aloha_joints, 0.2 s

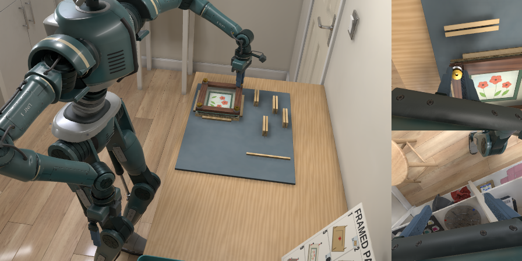R joints 72 86 -123 129 -130 54 -123, 222 -353 16, 0 -1 -100, 1 100 -1, 110. L joints 61 80 -86 86 -93 65 -2, 389 518 68, 0 0 -100, -15 -99 0, 20. Torso joints 460. Base. Camera 702 -1020 1003, -25 75 -61, 94 34 4
[1.069, 1.394, -1.499, 1.501, -1.631, 1.141, -0.033, 0.18, 1.248, 1.506, -2.152, 2.252, -2.266, 0.937, -2.141, 1.00, 0.460, 0.000, 0.000, 0.000]

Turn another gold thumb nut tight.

[1.058, 1.391, -1.484, 1.502, -1.644, 1.147, -0.499, 0.09, 1.248, 1.506, -2.152, 2.252, -2.265, 0.937, -2.141, 1.00, 0.460, 0.000, 0.000, 0.000]
